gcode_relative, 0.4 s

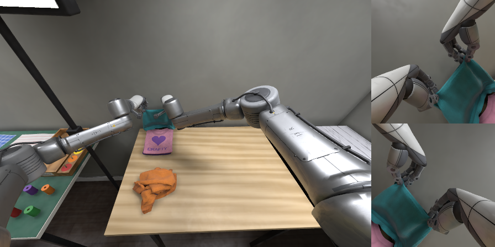R 827 89 210, 47 0 -88, 84 31 45, 0, tips 18 45 133, 24 61 136, 6 61 136, -11 54 131. L 827 232 211, 47 0 -88, -84 31 -45, 0, tips 18 -46 132, 25 -61 135, 6 -61 134, -11 -57 132. Base. Camera 144 -1 676, 76 -2 -65, -3 -100 0

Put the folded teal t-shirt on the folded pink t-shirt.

T1 G91 G1 X-80.3 Y-0.2 Z-48.4 A0.0 B-1.9 C0.0 S0.0
T2 G91 G1 X-80.0 Y-0.4 Z-48.6 A-0.1 B-2.0 C0.1 S0.0
